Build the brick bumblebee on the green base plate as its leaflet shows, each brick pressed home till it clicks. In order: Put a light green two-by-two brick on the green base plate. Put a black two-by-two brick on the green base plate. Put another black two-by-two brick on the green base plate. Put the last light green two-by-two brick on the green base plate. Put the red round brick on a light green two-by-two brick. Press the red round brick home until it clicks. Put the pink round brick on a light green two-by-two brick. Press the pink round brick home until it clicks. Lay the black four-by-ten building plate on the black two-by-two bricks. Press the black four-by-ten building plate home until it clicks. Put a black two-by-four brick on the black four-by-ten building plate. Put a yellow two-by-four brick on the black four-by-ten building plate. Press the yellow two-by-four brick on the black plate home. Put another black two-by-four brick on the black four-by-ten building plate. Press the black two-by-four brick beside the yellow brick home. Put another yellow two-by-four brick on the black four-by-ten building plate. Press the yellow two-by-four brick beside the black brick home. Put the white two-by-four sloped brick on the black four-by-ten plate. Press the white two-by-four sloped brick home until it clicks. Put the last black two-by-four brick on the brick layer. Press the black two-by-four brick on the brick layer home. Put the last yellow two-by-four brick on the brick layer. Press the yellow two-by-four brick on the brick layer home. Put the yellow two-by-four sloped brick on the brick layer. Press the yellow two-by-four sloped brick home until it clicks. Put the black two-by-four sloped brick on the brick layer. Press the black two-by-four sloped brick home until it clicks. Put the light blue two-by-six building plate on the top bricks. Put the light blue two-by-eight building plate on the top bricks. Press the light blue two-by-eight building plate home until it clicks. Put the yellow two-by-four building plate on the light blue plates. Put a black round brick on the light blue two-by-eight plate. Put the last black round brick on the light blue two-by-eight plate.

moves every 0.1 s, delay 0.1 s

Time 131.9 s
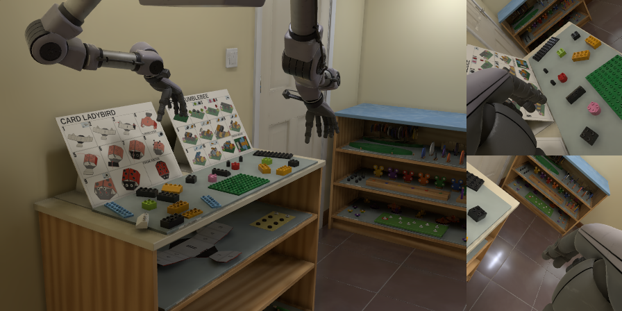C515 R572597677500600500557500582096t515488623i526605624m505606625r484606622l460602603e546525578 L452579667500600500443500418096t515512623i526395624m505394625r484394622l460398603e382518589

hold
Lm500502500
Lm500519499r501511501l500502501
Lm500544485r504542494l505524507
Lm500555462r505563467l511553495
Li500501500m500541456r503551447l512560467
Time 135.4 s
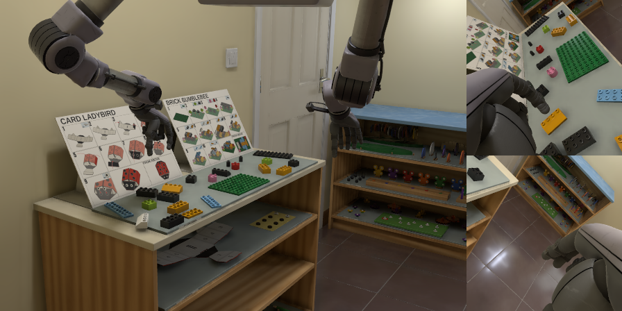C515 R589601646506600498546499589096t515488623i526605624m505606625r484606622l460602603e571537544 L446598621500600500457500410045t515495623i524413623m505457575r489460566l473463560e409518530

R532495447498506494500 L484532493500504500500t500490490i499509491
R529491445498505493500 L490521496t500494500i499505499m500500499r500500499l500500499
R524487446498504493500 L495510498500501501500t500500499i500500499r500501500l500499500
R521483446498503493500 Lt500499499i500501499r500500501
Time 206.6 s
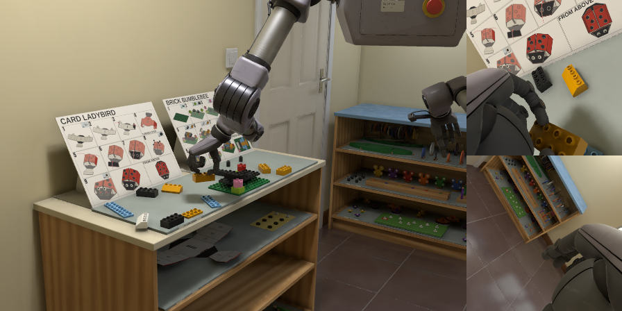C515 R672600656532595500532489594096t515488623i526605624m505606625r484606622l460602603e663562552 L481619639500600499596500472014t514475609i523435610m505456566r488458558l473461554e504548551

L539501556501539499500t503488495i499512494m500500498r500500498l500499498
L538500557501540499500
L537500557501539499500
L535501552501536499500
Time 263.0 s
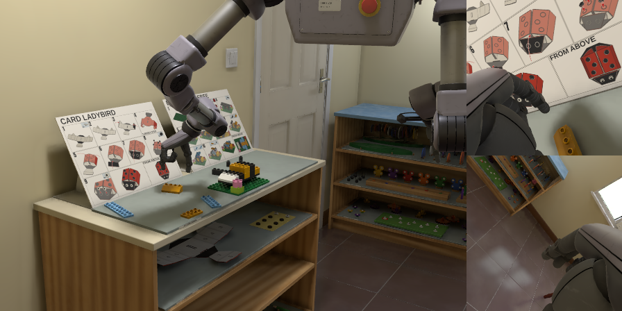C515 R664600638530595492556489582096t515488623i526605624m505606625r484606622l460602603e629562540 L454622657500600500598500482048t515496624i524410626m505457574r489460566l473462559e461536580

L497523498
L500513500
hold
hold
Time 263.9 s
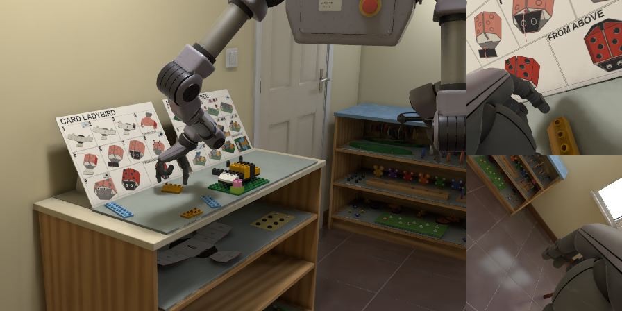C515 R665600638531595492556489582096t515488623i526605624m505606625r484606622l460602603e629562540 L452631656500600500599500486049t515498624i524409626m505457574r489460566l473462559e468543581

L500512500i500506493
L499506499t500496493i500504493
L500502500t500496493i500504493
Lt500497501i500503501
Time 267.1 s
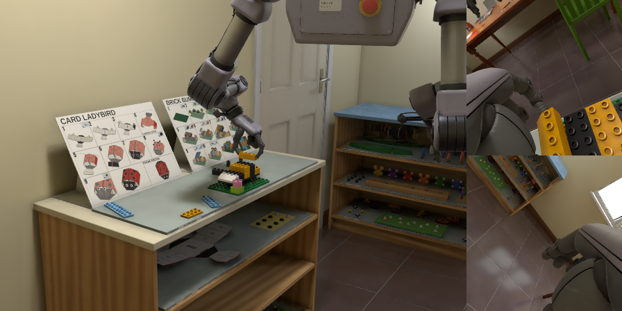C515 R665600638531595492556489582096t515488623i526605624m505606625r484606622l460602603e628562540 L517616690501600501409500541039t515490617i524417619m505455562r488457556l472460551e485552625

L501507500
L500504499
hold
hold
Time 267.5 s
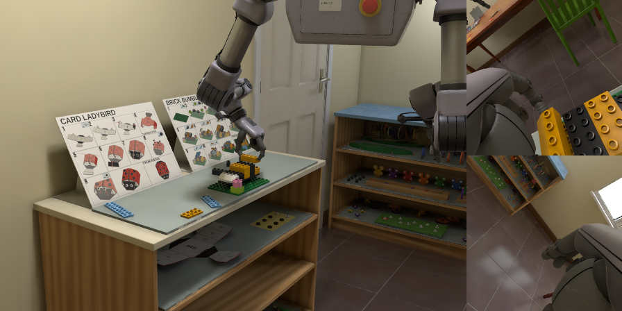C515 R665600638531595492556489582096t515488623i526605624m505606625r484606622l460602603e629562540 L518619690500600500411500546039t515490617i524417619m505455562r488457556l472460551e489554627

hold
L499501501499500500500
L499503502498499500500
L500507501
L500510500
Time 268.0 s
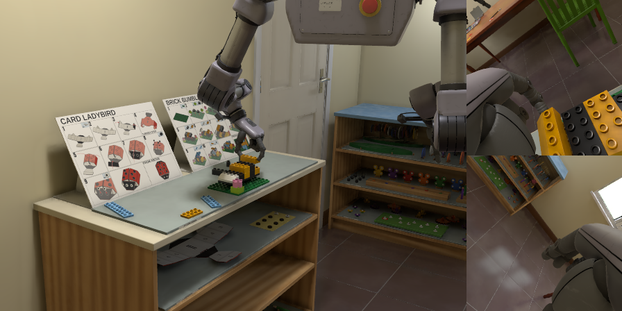C515 R665600638531595492556489582096t515488623i526605624m505606625r484606622l460602603e629562540 L518619690500600498411501546039t515490617i524417619m505455562r488457556l472460551e490554628

L499509499
L499506499
L499504499
L500504499
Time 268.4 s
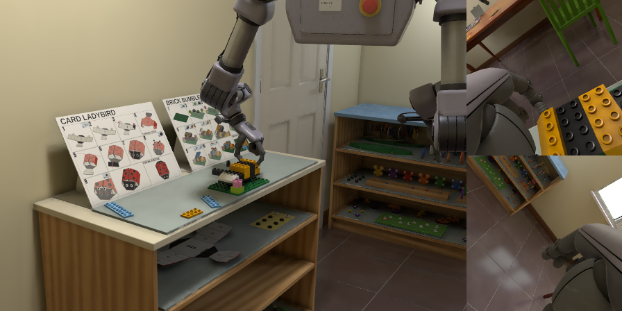C515 R665600638531595492556489582096t515488623i526605624m505606625r484606622l460602603e629562540 L518623690500600498411501546039t515490617i524417619m505455562r488457556l472460551e492554629

L500503500
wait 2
Lt500495500i499505500
L500501500t500500501i500500501
L500500500t500500501i500499501
L500498500t500501502i500499502
L500491500t500500502
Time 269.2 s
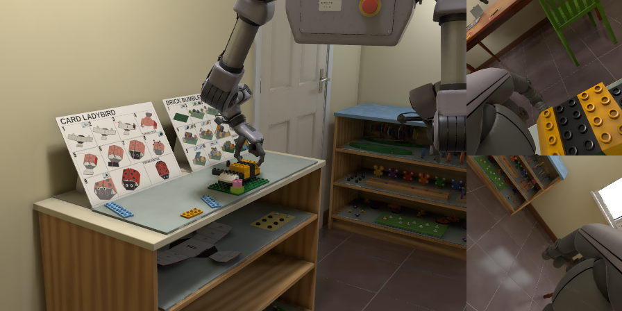C515 R665600638531595492556489582096t515488623i526605624m505606625r484606622l460602603e629562540 L518623690500600498411501546041t515491618i524415620m505455562r488457556l472460551e492554629

L499484500t500500503i500499503
L496483503500502500500t500503505i500497505
L493487507500504500500i500496504m500501505r500502504l500501503
L488492515501507500500t500503503m500501506r500503506l501502505
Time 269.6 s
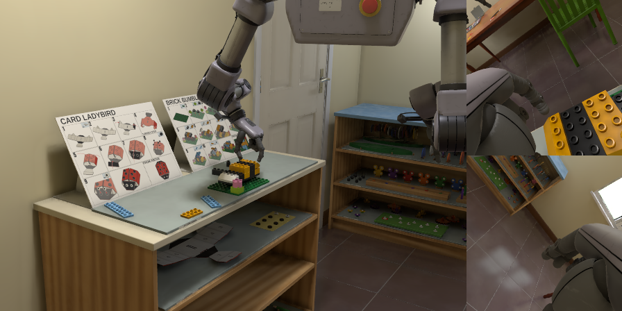C515 R665600638531595492556489582096t515488623i526605624m505606625r484606622l460602603e629562540 L517618690500600498411501546044t515493622i524413624m505455562r488457556l472460551e489553628

L484499518501510500500t500502501m500500506r500503507l501502506
L486503516501509500500t500502500m500500506r500501506l500501505
L491504510501506500500m500501505l500501503
L496506504m500501504r500499503
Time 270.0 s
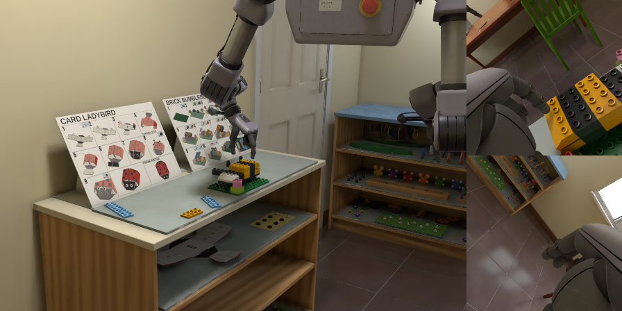C515 R665600638531595492556489582096t515488623i526605624m505606625r484606622l460602603e629562540 L512617697500600500417500557048t515496624i524410626m505456570r489461563l473462557e492551637

L498507501l500500501
L500508499m500500501r500500501
L500510498m500500501
L501515496
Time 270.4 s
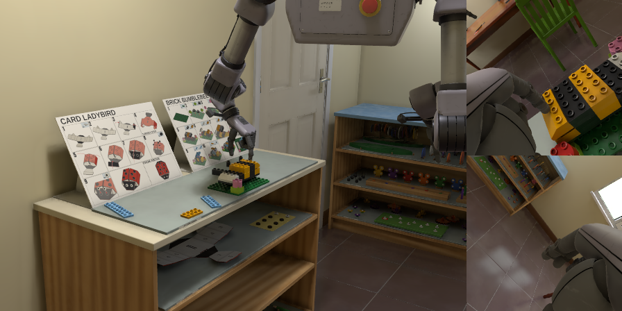C515 R665600638531595492556489582096t515488623i526605624m505606625r484606622l460602603e629562540 L510619698500600500419500558049t515497624i524410625m505457574r489460566l473462559e493550639

L502518494
L502516493
L502514493
L502508495i500503501
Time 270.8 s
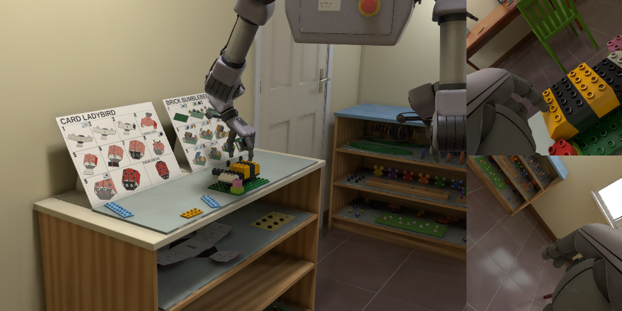C515 R664600639530595492556489582096t515488623i526605624m505606625r484606622l460602603e629562540 L510620698502600498419503559049t515497624i525408625m505457574r489460566l473462559e495550640

L501502497
L501498499i500502501
L500495500
Li500500501
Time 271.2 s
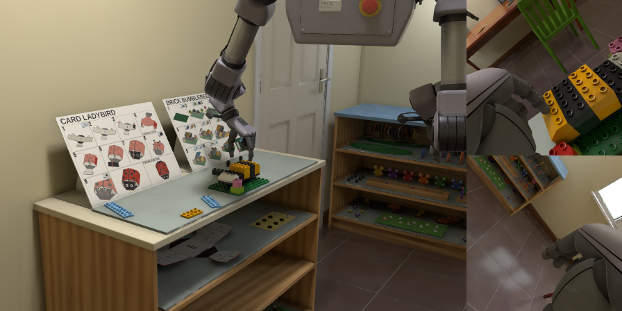C515 R665600638531595492556489582096t515488623i526605624m505606625r484606622l460602603e629562540 L511620698501600499419502558048t515497624i524411626m505457574r489460566l473462559e494550639

Li500499500
L500499500
L500499500500500500500
Lt500501500i500499499
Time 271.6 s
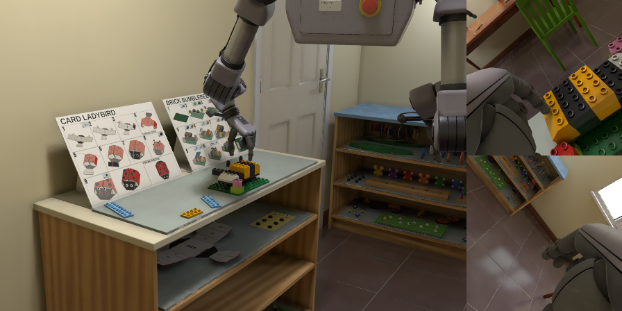C515 R665600638531595492556489582096t515488623i526605624m505606625r484606622l460602603e629562540 L510619698500600500419500558048t515497624i524411626m505457574r489460566l473462559e493550638

L500499501500498500500i500499500
L499498501500495500500
L497496501500485500500
L494495501500474500500
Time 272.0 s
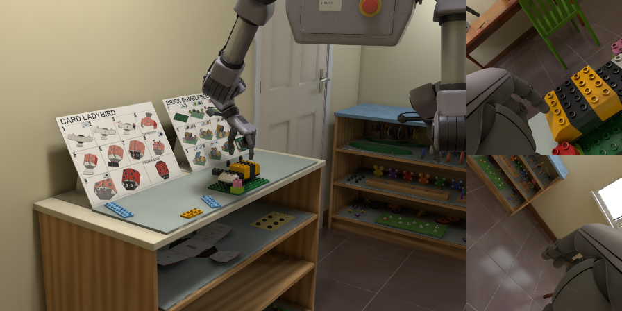C515 R665600638531595492556489582096t515488623i526605624m505606625r484606622l460602603e629562540 L510618698500600500417500556049t515498624i524410626m505457574r489460566l473462559e492550638

L492495502500464500500
L491496503500457500500
L491498503500454499500
L491499503501453499500
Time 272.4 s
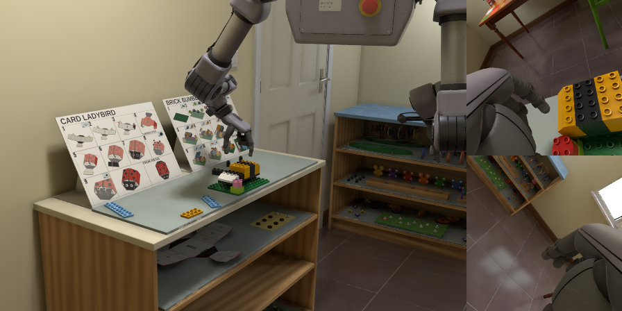C515 R665600638530595492556489582096t515488623i526605624m505606625r484606622l460602603e629562540 L507616699499600499401499511049t515498624i524410626m505457574r489460566l473462559e479548628

L491500503501453499500
L491500503501452500500
L491500503501454500500
L492500504501454500500
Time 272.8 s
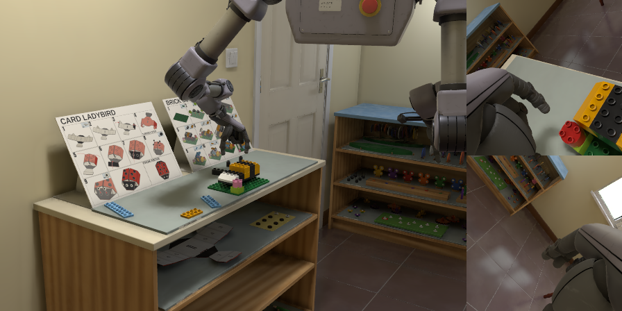C515 R665600638530595492556489582096t515488623i526605624m505606625r484606622l460602603e629562540 L503616701499600499417499445049t515498624i524410626m505457574r489460566l473462559e468544614

L491500504501452500500
L492500503501452500500
L492500503501452500500
L491502504501453501500
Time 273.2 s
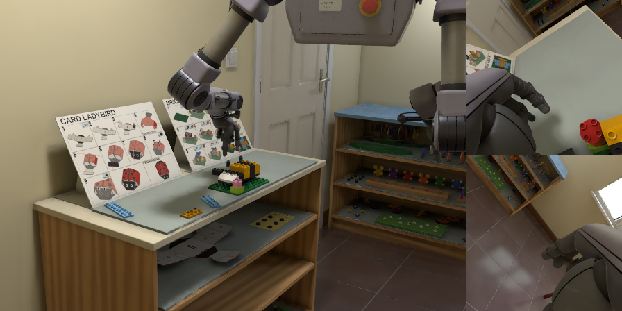C515 R665600638531595492556489582096t515488623i526605624m505606625r484606622l460602603e629562540 L500616702501600499469499405049t515498624i524410626m505457574r489460566l473462559e473549603

L491504504501453501500
L491507504501452501500
L491512504500452501500
L492515504500454501500
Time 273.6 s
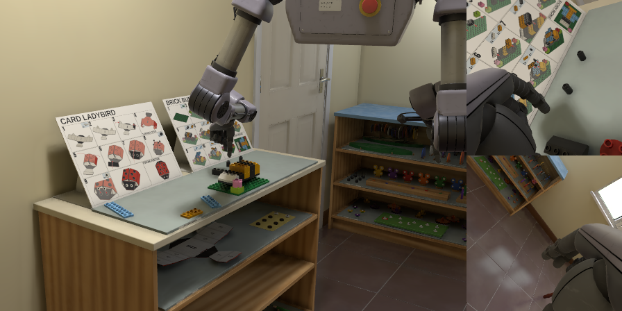C515 R665600638531595492556489582096t515488623i526605624m505606625r484606622l460602603e629562540 L496617704501600500537500407049t515498624i524410626m505457574r489460566l473462559e488558601

L492517504500454502500
L492518503499457502500
L494518502499468501500
L496517502500478501500
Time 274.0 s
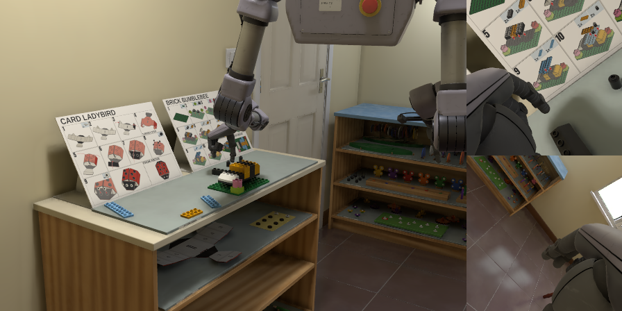C515 R665600638531595492556489582096t515488623i526605624m505606625r484606622l460602603e628562540 L492624705501600500585500448049t515498624i524410626m505457574r489460566l473462559e503562611

L498513500500489501500
L500508500
L500503500
hold
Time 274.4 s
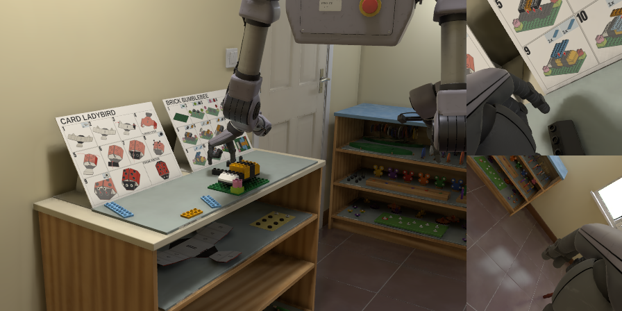C515 R665600638531595492556489582096t515488623i526605624m505606625r484606622l460602603e629562540 L491629706500600500594500466049t515498624i524410626m505457574r489460566l473462559e508562617

hold
L500510499
L500518499t500498499
L500517500t501494493i500504496
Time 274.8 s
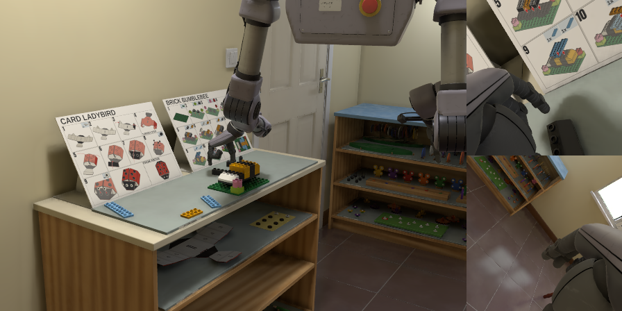C515 R665600638531595492556489582096t515488623i526605624m505606625r484606622l460602603e629562540 L491631706500600500594500466049t515498624i524410626m505457574r489460566l473462559e509562618

L500511501
L500506500t500495493i500504494
Lt500496493i500504493
L500501500t500495493i500505493
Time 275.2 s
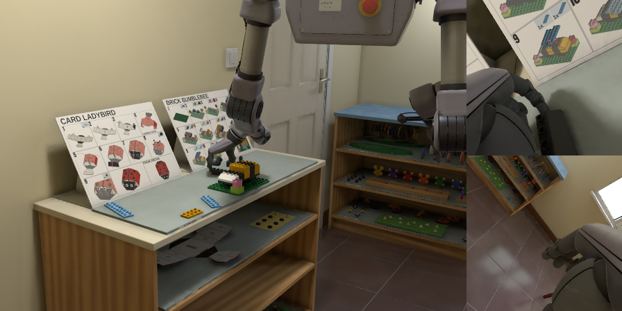C515 R665600638531595492556489582096t515488623i526605624m505606625r484606622l460602603e629562540 L491637706500600500594500466041t516491617i524414622m505457574r489460566l473462559e510562619

L499500500t500497501i500503502
L500495500t500495504i499507504m500500497r500500497l500500498
L500491499500502500500t500492504i499511503
L501486498500507500500i499511500m500500497r500500497l500500497
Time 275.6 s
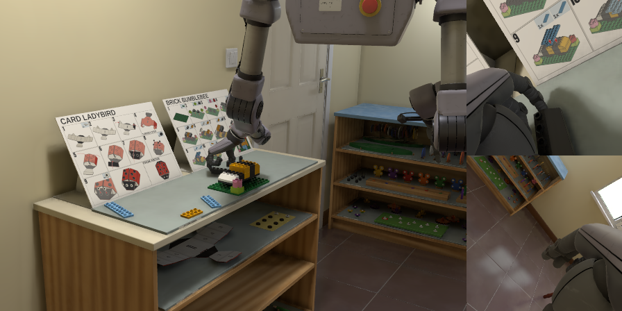C515 R665600638531595492556489582096t515488623i526605624m505606625r484606622l460602603e629562540 L491636706500600500594500466039t515489615i524415620m505457574r489460566l473462559e510562619

L502481495500514500500t501490498i499510498m500500497r500500497
L503479490500526500500m500500497r500500497l500500498
L505480486500537499500i499510498m500500497r500500497l500500498
L506480484500543500500t502493498m500500497r500500497l500500498
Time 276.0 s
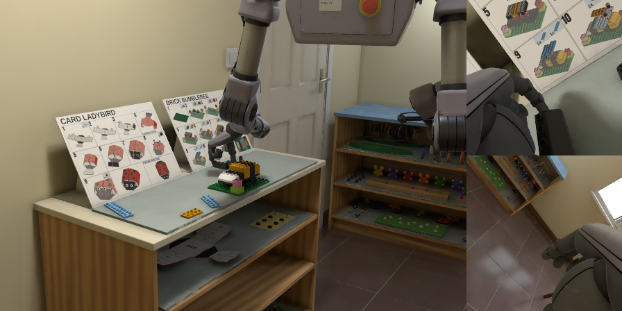C515 R665600638531595492556489582096t515488623i526605624m505606625r484606622l460602603e629562540 L492629703500600500584500447037t515488617i524415620m505456569r489460561l473462556e504562610

L506479483500546500500
L507479483500547499500m500500497r500499497l500499498
L506479483500547499500
L507480483500548499500m500500497l500499498
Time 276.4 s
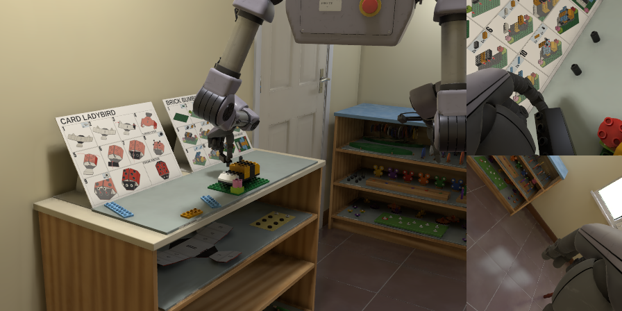C515 R665600638530595492556489582096t515488623i526605624m505606625r484606622l460602603e629562540 L495620696499600500535500406037t516487616i524414620m505456566r489460558l473462554e486557594

L507483484500548499500m500499498r500499499l500499498
L507487484500548499500
L506491483500547499500
L506495483499546499500m500499499r500499499l500499499
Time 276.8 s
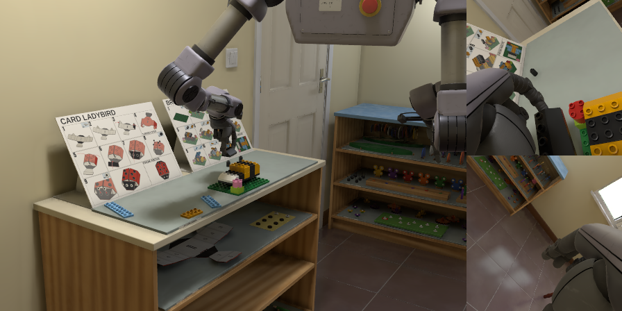C515 R665600638530595492556489582096t515488623i526605624m505606625r484606622l460602603e629562540 L498613689499600500466500406037t516487616i524414620m505456563r488458556l472461551e464542593

L506498484499546499500
L506500485499547499500
L506500484500548499500
L507501484499547499500
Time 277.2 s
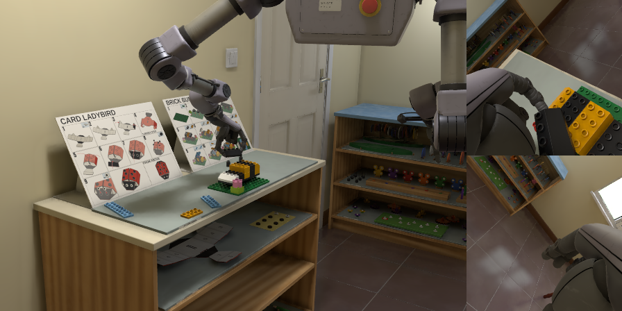C515 R665600638531595492556489582096t515488623i526605624m505606625r484606622l460602603e629562540 L500612682499600500414499448038t516487616i524414620m505455562r488457555l472460550e452528603

L507503484499546499500
L507506485499545499500
L505509485499542500500
L504511489499532500500
